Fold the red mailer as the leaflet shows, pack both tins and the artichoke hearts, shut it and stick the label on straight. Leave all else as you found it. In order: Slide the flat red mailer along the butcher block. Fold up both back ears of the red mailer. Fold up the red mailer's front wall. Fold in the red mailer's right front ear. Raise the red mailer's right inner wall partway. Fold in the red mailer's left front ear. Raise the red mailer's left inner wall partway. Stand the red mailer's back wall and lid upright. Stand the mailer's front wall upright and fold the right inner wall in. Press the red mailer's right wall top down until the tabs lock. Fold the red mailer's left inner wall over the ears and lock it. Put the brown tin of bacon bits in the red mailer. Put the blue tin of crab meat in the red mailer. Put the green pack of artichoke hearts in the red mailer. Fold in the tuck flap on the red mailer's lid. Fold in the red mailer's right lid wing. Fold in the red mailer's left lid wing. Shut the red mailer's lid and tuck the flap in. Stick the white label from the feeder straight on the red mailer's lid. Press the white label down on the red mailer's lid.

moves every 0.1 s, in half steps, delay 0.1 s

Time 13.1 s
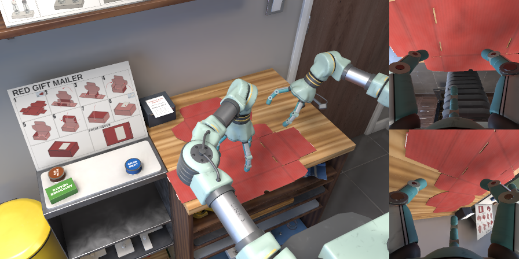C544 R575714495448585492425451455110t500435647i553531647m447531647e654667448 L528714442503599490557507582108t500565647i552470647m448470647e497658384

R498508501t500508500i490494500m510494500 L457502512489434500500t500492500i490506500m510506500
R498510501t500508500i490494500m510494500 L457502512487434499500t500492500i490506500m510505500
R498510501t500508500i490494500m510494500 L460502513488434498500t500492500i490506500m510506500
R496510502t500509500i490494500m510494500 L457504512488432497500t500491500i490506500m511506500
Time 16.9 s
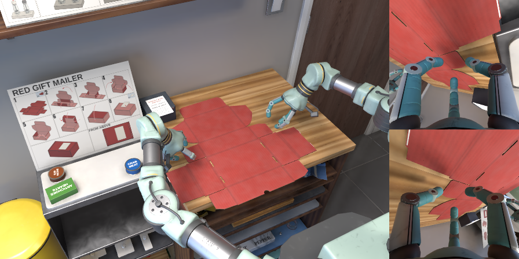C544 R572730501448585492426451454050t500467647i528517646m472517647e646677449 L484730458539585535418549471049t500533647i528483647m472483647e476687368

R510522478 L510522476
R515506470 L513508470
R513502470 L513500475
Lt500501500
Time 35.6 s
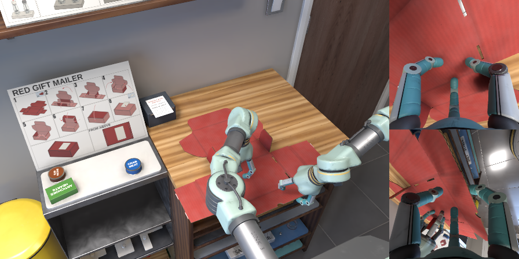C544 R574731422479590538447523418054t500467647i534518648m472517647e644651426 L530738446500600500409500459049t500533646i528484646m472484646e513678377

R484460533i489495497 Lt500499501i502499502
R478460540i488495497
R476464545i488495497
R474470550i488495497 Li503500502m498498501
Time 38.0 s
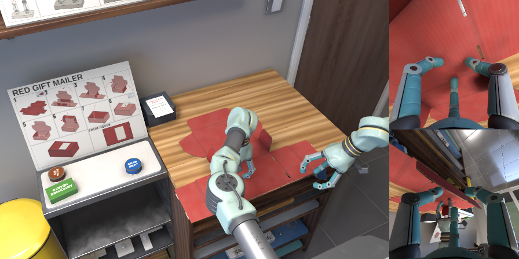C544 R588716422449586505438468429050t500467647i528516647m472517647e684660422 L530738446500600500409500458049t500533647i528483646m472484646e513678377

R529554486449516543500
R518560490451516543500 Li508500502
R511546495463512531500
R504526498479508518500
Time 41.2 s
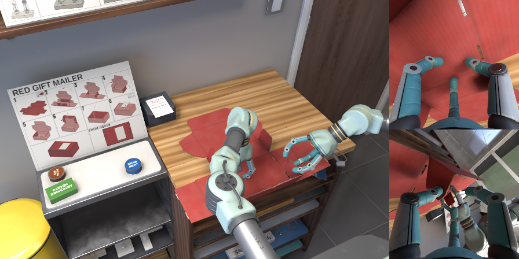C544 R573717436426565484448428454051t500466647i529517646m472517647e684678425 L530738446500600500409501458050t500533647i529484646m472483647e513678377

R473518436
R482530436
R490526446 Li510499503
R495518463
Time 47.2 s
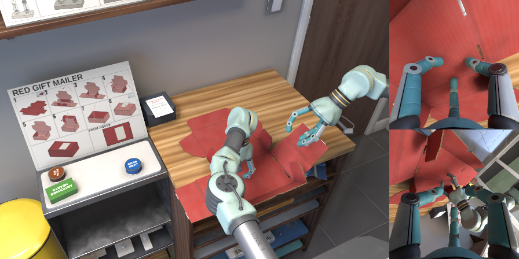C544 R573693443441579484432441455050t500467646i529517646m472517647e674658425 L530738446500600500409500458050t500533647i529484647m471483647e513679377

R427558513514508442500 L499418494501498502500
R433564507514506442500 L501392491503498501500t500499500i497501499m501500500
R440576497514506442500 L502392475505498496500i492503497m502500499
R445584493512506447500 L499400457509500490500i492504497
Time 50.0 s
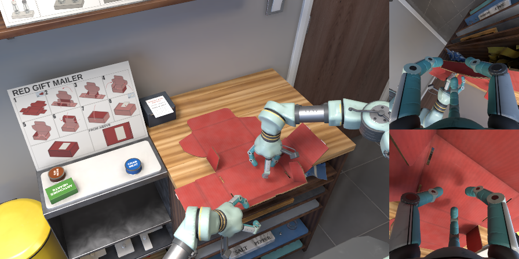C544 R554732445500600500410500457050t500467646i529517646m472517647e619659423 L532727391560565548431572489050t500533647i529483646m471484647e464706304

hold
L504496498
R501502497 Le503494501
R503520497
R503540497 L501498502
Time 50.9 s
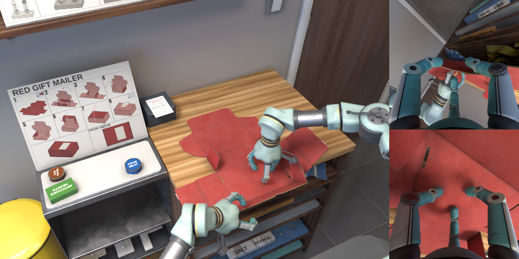C544 R554738445499600500410500457050t500467646i529516646m472516646e619662424 L529726395560564548431572489050t500533647i529483646m471484647e465705304

R504524498499500498500m499500501 L474468550
Rt500502500i498499500m502498500 L482466555
Rt500506499i493496499m507496498 L494468557
Rt500510498i487494497m512493496 L509470557t500499500
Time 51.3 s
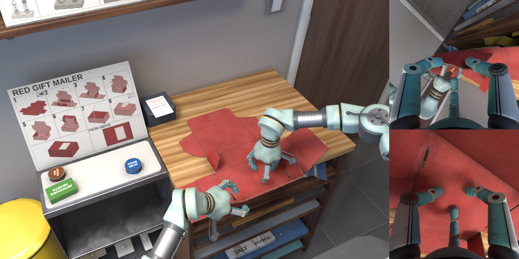C544 R554738445500600501410500457050t500466646i529516645m473516646e619662424 L524721403560564547431572489051t500534647i529483646m471484647e465703311

Rt500512497i485492496m514492495 L527472549
Ri489494497m508495497 L545474540
Rt500505500i498499500m500500501 L558482523t500497499
Rt500495503i512507504m487508505 L565492509
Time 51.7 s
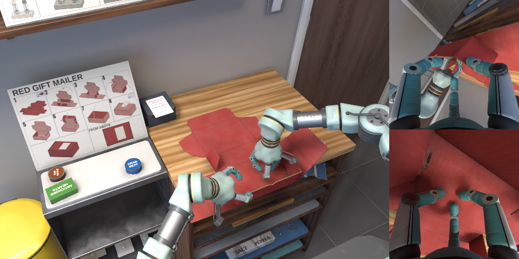C544 R555739446502600501409502458027t500472644i516509642m485509642e618662423 L529717411560565547431572489051t500535647i529483646m471484647e467702321

Rt500494504 L565502500t500496499
Rt500494503i511506503m488507503 L565508494
Rt500495503i510506503m490506503 L564518492
Ri509505503m491505503 L563528489t500497500
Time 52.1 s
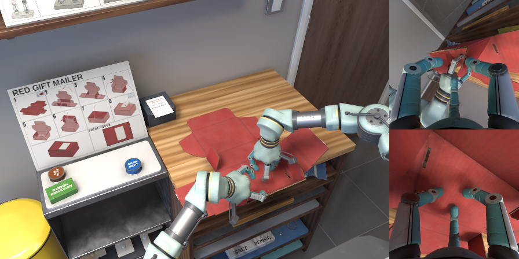C544 R554739445502600501409502458042t500468646i524513645m476514645e618662423 L539717411559565548431572489050t500533646i529483646m471484647e470703327

Rt500496502i509506503m491505503 L555536485t500498500
Ri509506503m491505503 L544540481t500499500
Rt500495502i509506503m490506503 L529528486t500501500
Ri510506503
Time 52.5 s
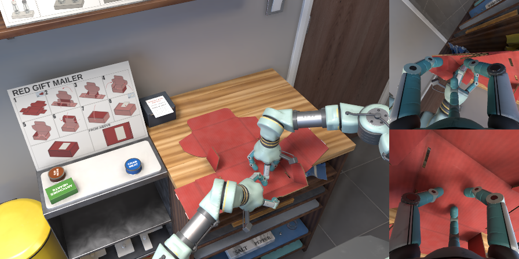C544 R554738445501600501410501457046t500468646i526515645m474515646e618662423 L548723409559565548431572489048t500530646i529483646m471484647e472707329

Rm490506502 Lt500502500
Rt500495502i510506503m490506502 Lt500502500
Ri510506503
Ri510506503m491505503 Lt500502501
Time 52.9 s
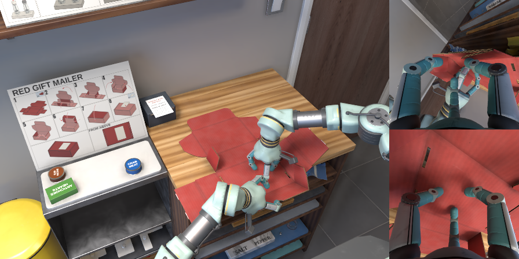C544 R554738445501600501410501457049t500467647i527516646m471517646e618662423 L549724408560565548431572489049t500531646i529483646m471484647e472709329

Lt500503501
Ri511507504 L501502502
L500504504t500503501
Lt500503501
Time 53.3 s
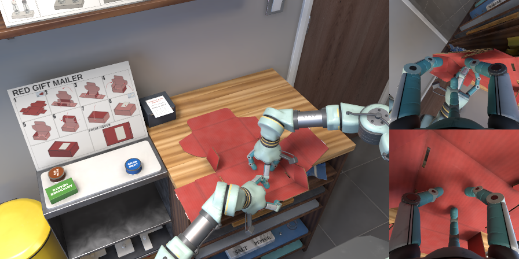C544 R554738445500600501409500457050t500467647i528516646m470517647e618662423 L549724408560565548431572489049t500532646i529483646m471484647e472709329

Ri511507503m493504502
Lt500503501
Rt500495501i512508503
Rm494504502
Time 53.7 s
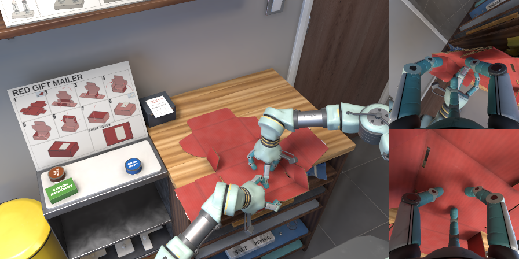C544 R554738445500600501410500457050t500467647i528516646m470517647e619662424 L549725408560565548431572489050t500533647i529483646m471484647e473709329

L499488503
L488456514
L477422523t500502500
Ri512509503m494503502 L464400528
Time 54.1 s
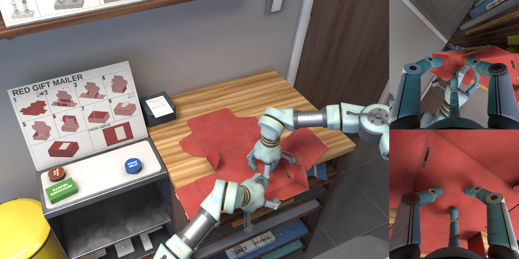C544 R554738445500600500409500457050t500467647i528516646m470517647e619662424 L548721409560565548431572489051t500535647i529483646m471484647e472708329

Ri513509503m495503502 L450406521t500499499
L423434507497500499500t500498499
L398468489
Ri513509503 L381494475495500498500t500499500
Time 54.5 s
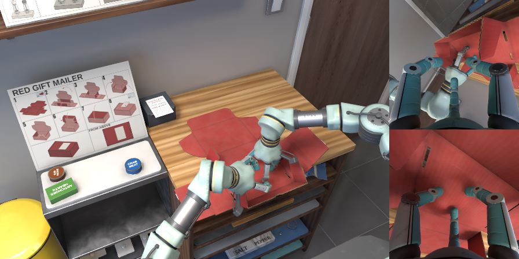C544 R554738445500600500410500457050t500467647i528516646m471517647e619662424 L538707412560565547431572489050t500534646i529483646m471484647e470698331

L376506468
Ri513510503 L373510467495500498500
Rm495503502 L376514468
L377520467495500498500
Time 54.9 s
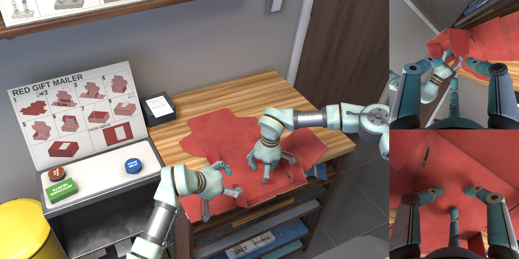C544 R554738445500600500410500457050t500467647i528516646m471517647e619662424 L516708407561565546432572487050t500533646i529483646m471484647e465696318

L386534468
L400560469
Rt500496501i513511503 L418586472
L434604474
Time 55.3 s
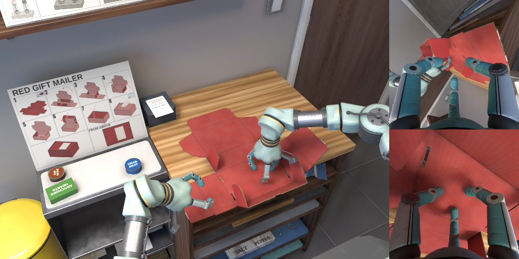C544 R554738445500600500410500457050t500467647i528516646m471517647e619662424 L496715401562565544433573486050t500533646i529483646m471484647e463695308

Ri514511503 L452606479
Rm496502503 L473602488
Rm496502502 L497588497
L522564510
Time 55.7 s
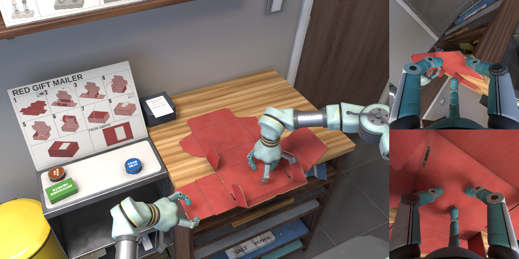C544 R554738446499600501410500457051t500466647i529516647m472517647e619662424 L488733397561565544433573486050t500533646i529483646m471484647e463701302

Ri513511503 L540534518
L549506523
L546482522
Rt500497500i512511502 L532458515
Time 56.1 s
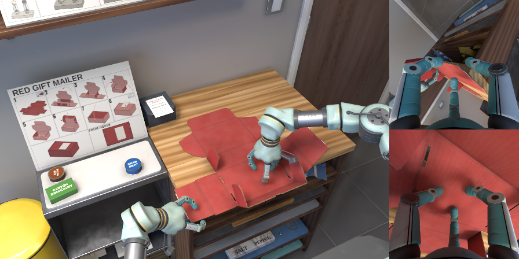C544 R554738446499600501410500457051t500466647i529517647m472517647e619662424 L494740400561565544433573486050t500533646i529483646m471484647e465705304

Rt500498500 L519436509
L516418506
Ri511510503 L519408509
Ri510510503m494501502 L527406512
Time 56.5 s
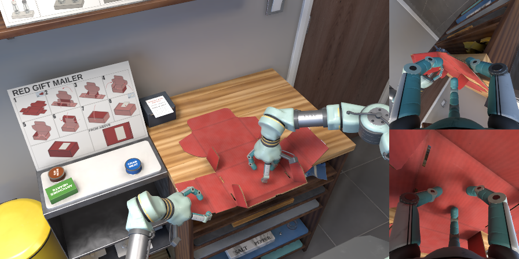C544 R554738446499600501410499457053t500465646i531518646m472517647e619662424 L498729402561566544433573486050t500534647i529483646m471484647e464702306

Rt500499501 L535410516t500499500
Rt500500501i509509503 L545414520
L556420524t500498500
Rm494501501 L563428530
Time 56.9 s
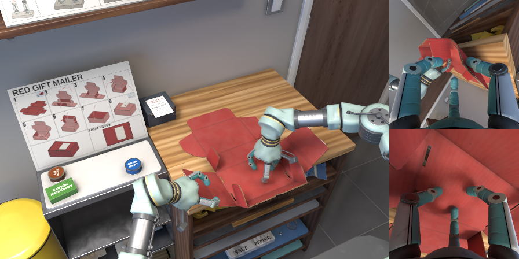C544 R554738446499600501410500457052t500466647i530518646m472517647e619662424 L504714405561566544433573486051t500535647i529483646m471484647e464697311

Ri508508503 L568438532t500497499
L574446536
Rt500501500 L580456535
Ri507507503m494500501 L585464538
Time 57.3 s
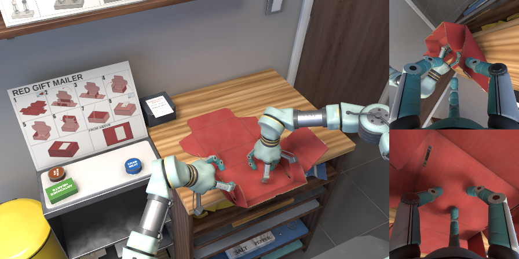C544 R554738446500600500410500457053t500466647i530518646m471517647e619662424 L516703410561566544433572486050t500533647i529483646m471484647e465693320

L586474539
L589484540
Ri506506504 L581494537
L554498525
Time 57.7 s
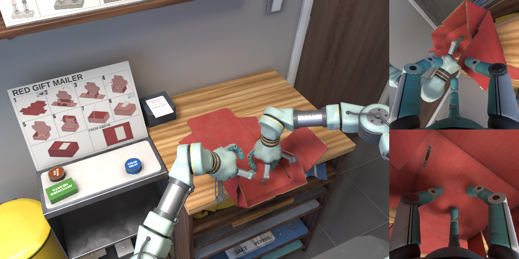C544 R554738446500600500410500457053t500466647i530518646m471517646e619662424 L530699417561566544433572486050t500533646i529483646m471484647e469691332

Rt500501500m495500502
L505498502t500499500
Rt500502500i507506503m497500501
Ri507506503m497500501
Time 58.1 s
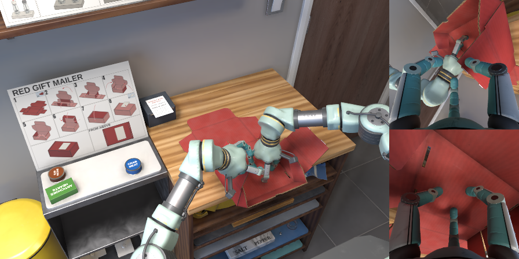C544 R554738445499600500410499457052t500466647i529517647m470516647e619662424 L535699419561566544433572486049t500532646i529483646m471484647e472691337

L496494500
Rm498501501 L478474490
L458454483
Ri506506503 L443444483500498504500t500500501
R503522497m499500501 L439454500498496510500
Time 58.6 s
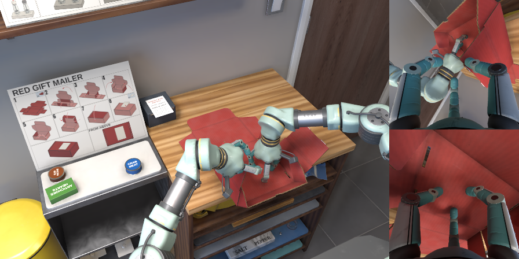C544 R554738445499600500410499457052t500467647i529517647m470517647e619662424 L532696418561565544433573486049t500532646i529483646m471484647e471689335

R503508497i506505503 L445478534494494522500t500501500
R503496497 L452504566492490532500
R506482498m500501501 L459520587489488540500
R500474496t500499500i506505502 L462526590489488541500
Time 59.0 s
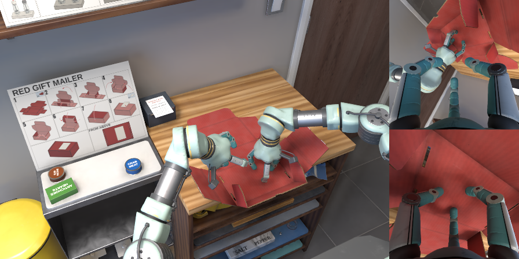C544 R554738445500600499410500457051t500468647i529517648m470516647e619662424 L521691422553572544426565482050t500533647i529483646m471484647e471681337

R489476489i504503500m502500499 L465528587489488541500
R477484486i497497498 L468536583491488541500
R470498485i495495497 L473548581491488541500
R470508487i495496498 L479560578492488538500
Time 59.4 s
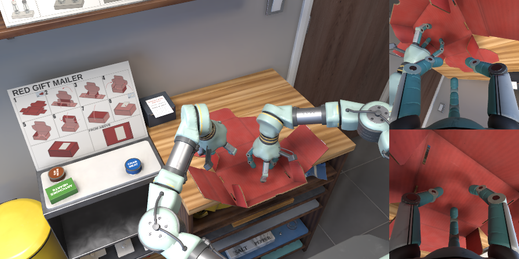C544 R552735445500600500410500457055t500467647i534521649m471517647e617660423 L514697437531586542415544472050t500533647i529483646m471484647e479671349

R481522491 L486570573491488536500
R494530496 L490576569493490535500
R502530499 L495580565493490534500
R504524498 L498572557494492531500
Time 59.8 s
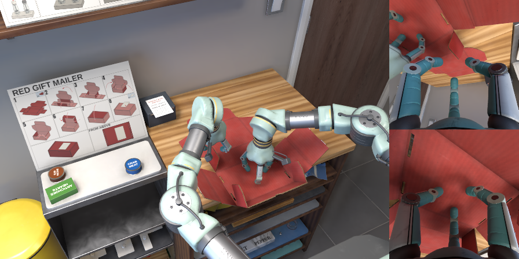C544 R548738443500600500410500457051t500467647i529517647m471516647e613662421 L509709451509592538409523465050t500533647i529483646m471484647e490669361

Ri499500500 L499548538
R504524498
L498506505501498502500
Ri498499501
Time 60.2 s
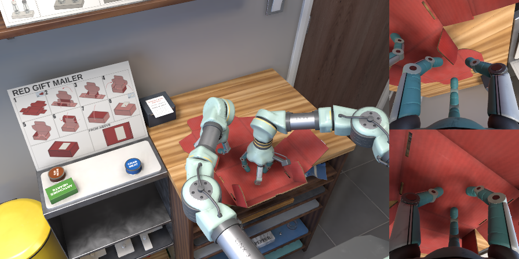C544 R548738443500600500410500457051t500467646i530517646m471517646e613663421 L508718458495594535408510461050t500533647i529483646m471484647e499672369

hold
L504508500t500495500i496502500m505502500
Ri497499501 L512528503
L517548504t500495500i496502500
